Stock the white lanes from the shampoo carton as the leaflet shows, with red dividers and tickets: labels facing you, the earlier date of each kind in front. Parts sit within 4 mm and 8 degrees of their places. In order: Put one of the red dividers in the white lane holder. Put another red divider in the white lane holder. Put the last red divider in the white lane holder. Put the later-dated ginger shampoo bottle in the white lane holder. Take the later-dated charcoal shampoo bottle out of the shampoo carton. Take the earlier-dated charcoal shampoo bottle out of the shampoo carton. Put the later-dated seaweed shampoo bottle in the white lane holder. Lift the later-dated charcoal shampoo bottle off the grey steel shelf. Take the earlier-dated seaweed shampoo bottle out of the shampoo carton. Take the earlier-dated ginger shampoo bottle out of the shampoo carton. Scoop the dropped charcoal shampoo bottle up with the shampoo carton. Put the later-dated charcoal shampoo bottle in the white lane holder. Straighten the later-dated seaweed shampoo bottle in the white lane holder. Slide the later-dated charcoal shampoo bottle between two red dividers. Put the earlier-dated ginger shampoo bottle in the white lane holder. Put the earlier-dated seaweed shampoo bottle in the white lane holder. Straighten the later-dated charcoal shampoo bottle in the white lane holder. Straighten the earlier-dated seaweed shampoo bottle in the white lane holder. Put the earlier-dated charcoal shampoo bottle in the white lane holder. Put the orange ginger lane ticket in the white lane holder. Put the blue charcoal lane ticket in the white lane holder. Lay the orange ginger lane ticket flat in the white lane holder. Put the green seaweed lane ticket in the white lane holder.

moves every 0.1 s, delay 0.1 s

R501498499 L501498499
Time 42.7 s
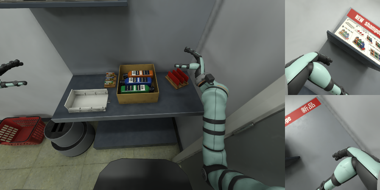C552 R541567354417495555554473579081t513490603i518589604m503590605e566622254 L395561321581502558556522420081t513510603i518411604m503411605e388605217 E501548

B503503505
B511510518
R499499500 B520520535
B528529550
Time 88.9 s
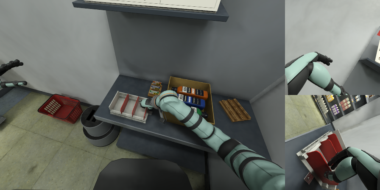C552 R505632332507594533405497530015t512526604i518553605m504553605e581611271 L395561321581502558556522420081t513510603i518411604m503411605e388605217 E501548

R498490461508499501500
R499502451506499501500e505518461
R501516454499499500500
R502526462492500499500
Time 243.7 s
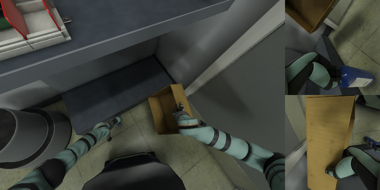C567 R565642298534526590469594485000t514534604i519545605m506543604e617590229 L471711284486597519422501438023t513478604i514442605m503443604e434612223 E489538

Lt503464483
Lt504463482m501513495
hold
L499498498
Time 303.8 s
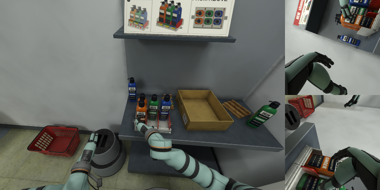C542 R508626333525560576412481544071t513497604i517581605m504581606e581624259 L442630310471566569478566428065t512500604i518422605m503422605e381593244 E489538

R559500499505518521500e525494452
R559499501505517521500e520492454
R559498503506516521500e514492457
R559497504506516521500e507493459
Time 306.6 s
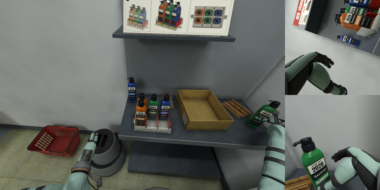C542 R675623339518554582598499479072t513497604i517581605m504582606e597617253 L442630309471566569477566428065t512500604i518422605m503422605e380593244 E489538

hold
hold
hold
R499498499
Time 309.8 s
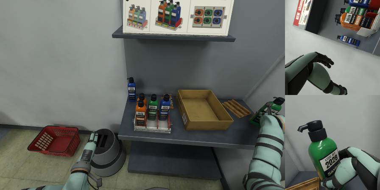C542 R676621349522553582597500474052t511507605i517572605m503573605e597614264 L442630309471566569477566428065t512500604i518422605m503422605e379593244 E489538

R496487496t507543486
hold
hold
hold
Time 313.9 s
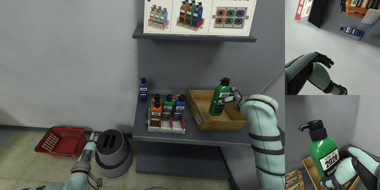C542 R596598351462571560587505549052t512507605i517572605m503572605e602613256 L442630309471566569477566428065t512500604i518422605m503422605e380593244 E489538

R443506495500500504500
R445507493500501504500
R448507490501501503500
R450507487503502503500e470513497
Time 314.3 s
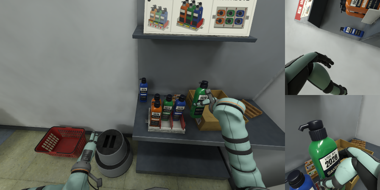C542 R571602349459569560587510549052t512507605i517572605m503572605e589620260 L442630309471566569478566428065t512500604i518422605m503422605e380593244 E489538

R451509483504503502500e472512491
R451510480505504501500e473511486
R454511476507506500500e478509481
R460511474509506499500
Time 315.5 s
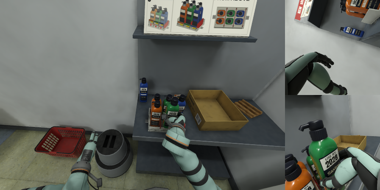C542 R536611336469555578593500536052t512507605i516572605m503572605e570629248 L442630309471566569478566428065t512500604i518422605m503422605e380593244 E489538

R503502515500497499500
R503507519500497499500
R504512520501498500500
R503517516501498500500
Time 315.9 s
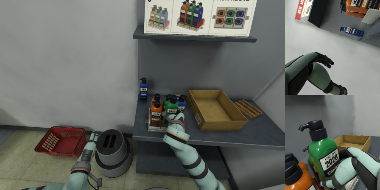C542 R537614342468555577592500539052t512507605i516572605m503572605e572628251 L442630309471566569478566428065t512500604i518422605m503422605e380593244 E489538

R503520510
R502518505500500500500e500501496
R501514502
R501510500
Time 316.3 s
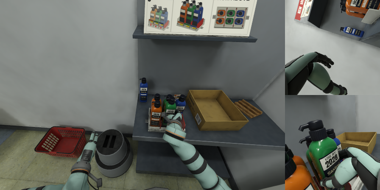C542 R538623348466555577591499541052t512507605i516572605m503572605e575627252 L442630309471566569478566428065t512500604i518422605m503422605e380593244 E489538

R501508499
R501508499
R501507499
R500503499
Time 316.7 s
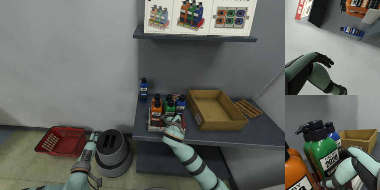C542 R538628349467555577591499540052t512507605i516572605m503572605e576627251 L442630309471566569478566428065t512500604i518422605m503422605e380593244 E489538

hold
R500498498
hold
hold
hold
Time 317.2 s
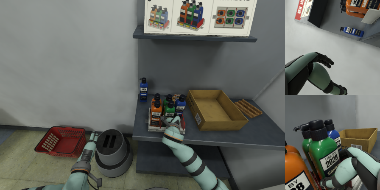C542 R538629349467555577591499541052t512507605i516572605m503572605e576627250 L442630309471566569478566428065t512500604i518422605m503422605e380593244 E489538

Rt502523497i500484499m500492499
Rt499500500i500499500m500499500
R500499499t500499500i500501500m500501500
R500499499
Rt501515499i501495500m500497499
Rt502530496i501485500m500492499
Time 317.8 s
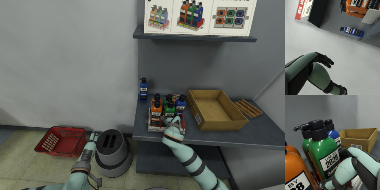C542 R538629349466555577591499541056t512505604i517574605m503575605e576627250 L442630309471566569478566428065t512500604i518422605m503422605e380593244 E489538

Rt504543488i500474496m501486497
Rt501521497i500487499m500493499
R501498499t500497500i499500500m500500501
Rt500495500i500501500m500501500
Rt500496500i500502500m500502500
Ri500501500
hold
R501498497
R503498494m500499500
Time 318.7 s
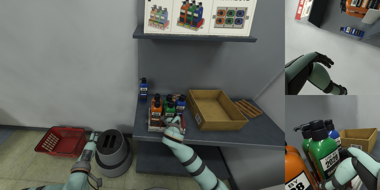C542 R538629349467555577591499541061t512503604i517576605m503577605e576627250 L442630309471566569478566428065t512500604i518422605m503422605e380593244 E489538

R506496488t500498500i500502500m500501500
R509493479e509498483
R514490476499500498500e513497482
R520487480497499495500t501499500e514496486
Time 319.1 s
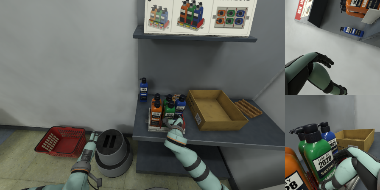C542 R541628343467555576591499541063t512501604i517577605m503577605e579627245 L442630309471566569478566428065t512500604i518422605m503422605e380593244 E489538

R527482494495498491500t501506500i501494500m500494500e517494499
R534476513494495487500i501489500m500490500e523490519
R536471525493492483500i501495500m500495500e529485531
R534465528494488481500t500505500i500495500m500495500e534478536
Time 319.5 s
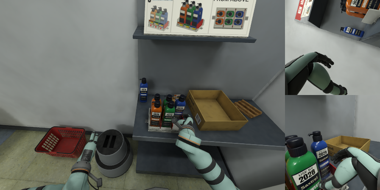C542 R552621341471564571589490545055t513505604i518573605m503573605e587624246 L442630310471566569478566428065t512500604i518422605m503422605e380593245 E489538

R525461524494484481500t500505500i500497500e535472537
R512461518492481480500m500498500e531469537
R501464513489479481500t501517498i500488499m500494499e523467539
R493469512486478482500t500504500i500497500m500498500
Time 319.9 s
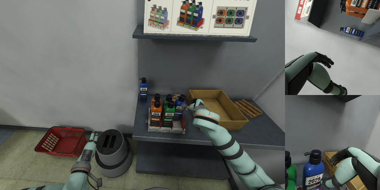C542 R563606351478579557570472566045t513510604i518568605m503568605e601612262 L442630309471566569477566428065t512500604i518422605m503422605e380593244 E489538

R489475512485477483500t500498500i500502500m501500500
R488478512484478485500m500502500
R488482512483478486500
R488486513482478486500
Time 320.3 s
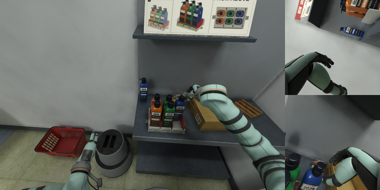C542 R559595357486594531536476590040t513513604i518566605m504567605e606598280 L442630309471566569478566428065t512500604i518422605m503422605e380593244 E489538

R490491511483481488500
R493497507487485492500
R496499503492491496500
R499499500497496498500
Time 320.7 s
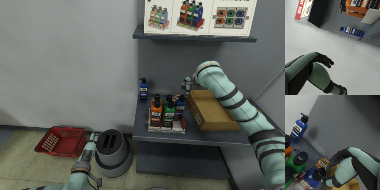C542 R556592361499600504505496600043t513511604i518567605m503567605e604586292 L442630309471566569478566428065t512500604i518422605m503422605e380593244 E489538

hold
hold
hold
hold
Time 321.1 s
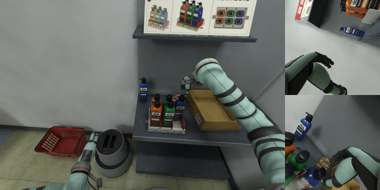C542 R556592361500600501502499600043t513511604i518567605m503567605e603585294 L442630309471566569478566428065t512500604i518422605m503422605e380593244 E489538

hold
R499500499
hold
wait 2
R500507499499500500500
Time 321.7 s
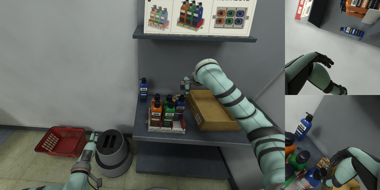C542 R555593361500600501502499600043t513511604i518567605m503567605e603585294 L442630309471566569478566428065t512500604i518422605m503422605e380593244 E489538

R500516499498500501500
R500520499
R500521498t500504500i500497500m500498500
R500518498t500506500i500495500m500495500
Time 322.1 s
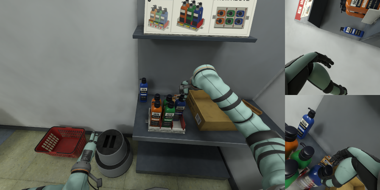C542 R555600361499600499502501600043t513511604i518567605m503567605e603589292 L442630309471566569478566428065t512500604i518422605m503422605e380593244 E489538

R500512499
R500506499t500504500i500495500m500495500
Rt500504500i500495500m500495500
Ri500495500
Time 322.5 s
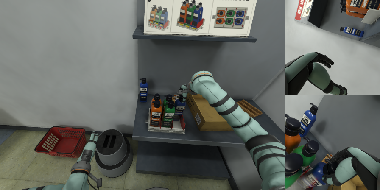C542 R555606361499600499502501600031t513517604i518561605m503561605e602592289 L442630309471566569478566428065t512500604i518422605m503422605e380593244 E489538

Rt500503500i500495500m500496500
Rt500499500i500499500m500501500
Rt500506499i500497499m500499500
Rt501513497i500493498m500497499
Rt501517496i499490497m500495498
Rt501515496
Rt501515496i499489497m500494498
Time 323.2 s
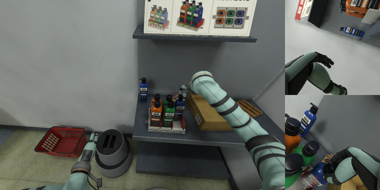C542 R555606361499600499502501600026t513520604i518558605m503558605e602592289 L442630309471566569478566428065t512500604i518422605m503422605e380593244 E489538

hold
hold
R500497499m501495499
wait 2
R500496498
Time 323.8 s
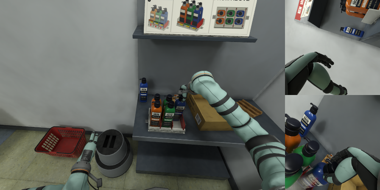C542 R555606361499600499502501600025t513520604i518558605m503558605e602592289 L442630309471566569478566428065t512500604i518422605m503422605e380593244 E489538

R500495498
R499495498500503500500
R499495498500505500500
R499497498
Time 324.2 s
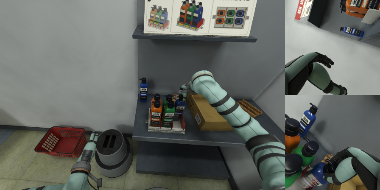C542 R555605361499600499504501600025t513520604i518558605m503558605e602592289 L442630309471566569477566428065t512500604i518422605m503422605e380593244 E489538

hold
R499498499
hold
hold
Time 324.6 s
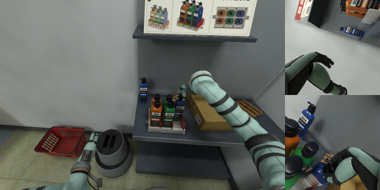C542 R555605361499600499506501600025t513520604i518558605m503558605e602592290 L442630309471566569478566428065t512500604i518422605m503422605e380593244 E489538

R500497498
hold
hold
R500496498
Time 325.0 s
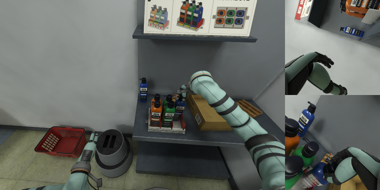C542 R555605361499600499506501600025t513520604i518558605m503558605e602592289 L442630309471566569477566428065t512500604i518422605m503422605e380593244 E489538

R501496498
R501497497
hold
R500498498
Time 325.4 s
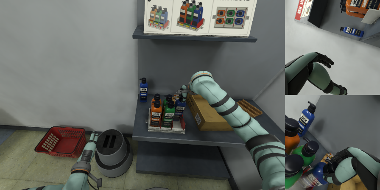C542 R555605360499600499506501600025t513520604i518558605m503558605e602592289 L442630309471566569477566428065t512500604i518422605m503422605e380593244 E489538

R500499499
R500498499
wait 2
Rt500508498i500495499m500497499
Rt500499500i500499500m500499500
Ri500501500m500501500
Ri500501500
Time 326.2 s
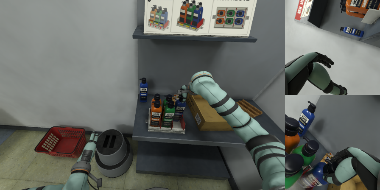C542 R556605360499600499506501600026t513519604i518558605m503558605e603592289 L442630309471566569478566428065t512500604i518422605m503422605e380593244 E489538

Rt500501500m500501500
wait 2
Rt500496500i500505500m500506500
Rt500494500i499507500
hold
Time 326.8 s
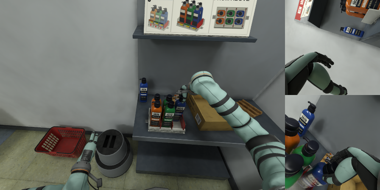C542 R556605360499600499506501600030t513517604i518560605m503560605e603592289 L442630309471566569478566428065t512500604i518422605m503422605e380593244 E489538

Rt500497500i500503500
R500495499e497501502
R500491499t500501500
R500485499
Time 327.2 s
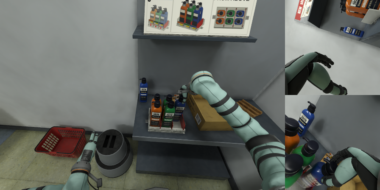C542 R556605360499600499506501600041t513512604i518566605m503565605e602592289 L442630309471566569478566428065t512500604i518422605m503422605e380593244 E489538

R500480498500499499500
R499479498501494496500
R497481497501487493500t500498500i500501500m500502500
R496485496502480491500
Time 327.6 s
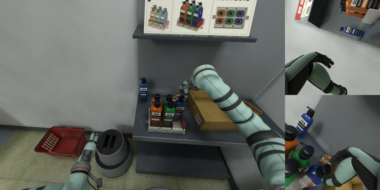C542 R556598360502600500502500600040t513513604i518566605m503565605e603588292 L442630309471566569478566428065t512500604i518422605m503422605e380593244 E489538

R495491495502474489500e500500500
R495494494502471488500e499502499
R495495494502471488500e501501499
R494495493502471489500e501500500
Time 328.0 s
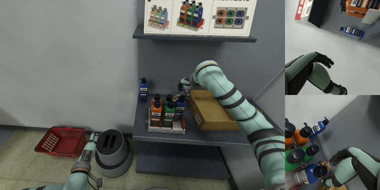C542 R554593359517598506466500594043t513512604i518567605m503567605e603586293 L442630309471566569478566428065t512500604i518422605m503422605e380593244 E489538

R493495493501471490500
R494495492501470490500
R494495492501470490500
R493496492501470491500e497501502
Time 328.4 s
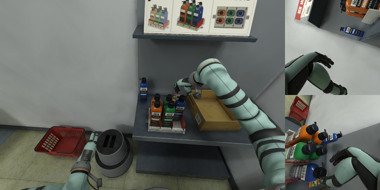C542 R552591356528594519428507569043t513512604i518567605m503567605e604585292 L442630309471566569478566428065t512500604i518422605m503422605e380593244 E489538

R493496492501470492500e496503502
R492496491502470494500e497502501
R492496490503469496500e497504500
R491496488504469500500e497508497
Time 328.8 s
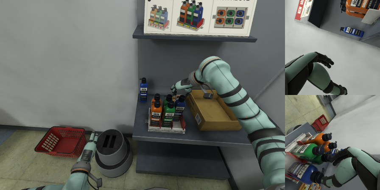C542 R548590353526590534406516530043t513512604i518567605m503567605e603586293 L442630309471566569478566428065t512500604i518422605m503422605e380593244 E489538

R491497488503470504500e496511496
R492499488502470506500e495512496
R493502489500470508500e495510498
R495503491498470507500e495504501
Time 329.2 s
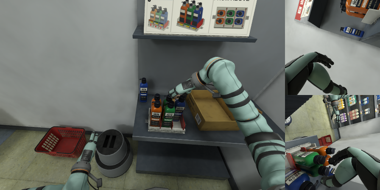C542 R544590349503589546402511485043t513512604i518567605m503567605e602590291 L442630309471566569478566428065t512500604i518422605m503422605e380593244 E489538

R496503493498471506500e494499505
R496504495498476504500e495497506
R497505497497483503500e496498506
R499502498498491502500
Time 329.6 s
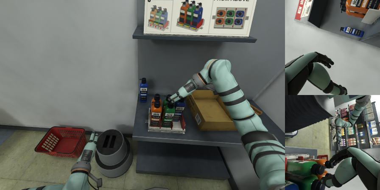C542 R541592346476589539416501445043t513512604i518567605m503567605e600591292 L442630309471566569478566428065t512500604i518422605m503422605e380594244 E489538

hold
hold
hold
R500499499
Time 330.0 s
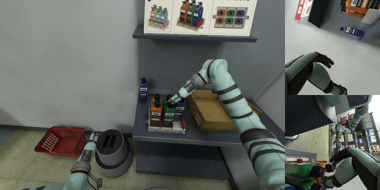C542 R541593345471589535421499438043t513512604i518567605m503567605e600590293 L442630309471566569478566428065t512500604i518422605m503422605e380593244 E489538

R500500499
hold
hold
hold
R498507500500501499500
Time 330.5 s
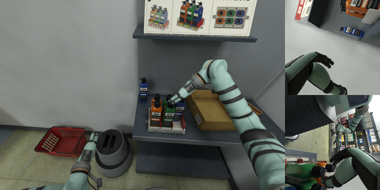C542 R541593346471589535421499439043t513512604i518567605m503567605e599591293 L442630309471566569478566428065t512500604i518422605m503422605e380593244 E489538

R496516502501502498500
R495520503
R496521503t500503500i500497500m500497500
R497517503t500505500i500495500m500495500
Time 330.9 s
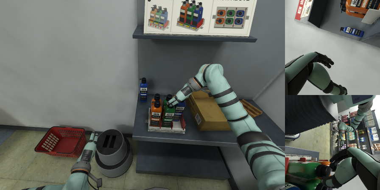C542 R539599347473589536420501440043t513512604i518567605m503567605e597594292 L442630309471566569478566428065t512500604i518422605m503422605e380593244 E489538

R498512502t500505500i500495500m500495500
Rt500505500i500495500m500495500
R500501499t500504500i500495500m500495500
Rt500504500i500495500m500495500
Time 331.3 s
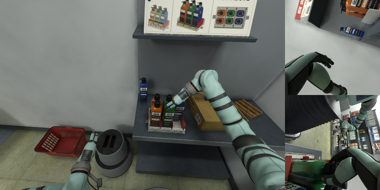C542 R538605348473589536420501440033t513516604i518562605m503562605e595598291 L442630309471566569478566428065t512500604i518422605m503422605e380593244 E489538

Rt500504500i500497500m500495500
Rt500502500m500499500
R500498499t500508498i500495498m500498498
Rt501515497i500491498m500496498
Rt501516496i499490497m500494498
Rt501516496i499489497
